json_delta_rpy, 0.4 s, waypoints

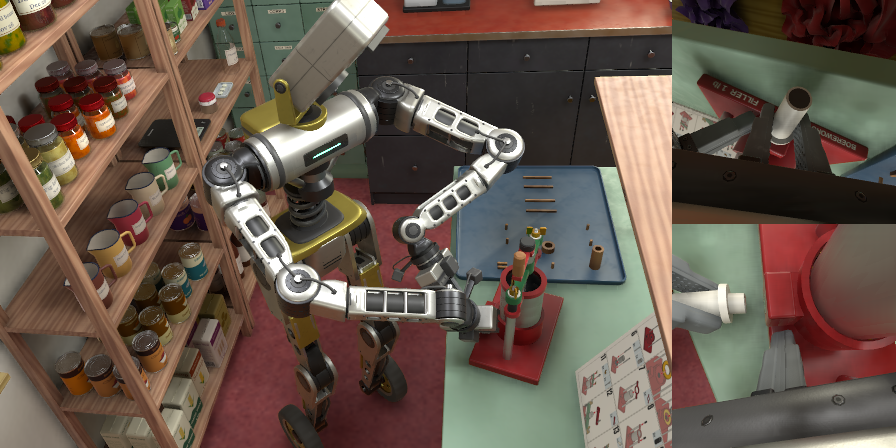R 507 86 918, -7 57 -82, 81 51 29, 0. L 430 93 920, 66 13 -74, -44 87 -24, 21. Base. Camera 1108 -613 2031, -65 39 -65, 60 79 -11

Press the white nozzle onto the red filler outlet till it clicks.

{"right": {"position": {"x": -1.2, "y": -1.6, "z": -11.0}, "rotation": {"roll": -0.7, "pitch": 0.3, "yaw": 0.0}}, "left": {"position": {"x": 6.4, "y": 2.8, "z": -0.1}, "rotation": {"roll": -0.1, "pitch": 0.2, "yaw": -0.1}, "grip": 0.10}}
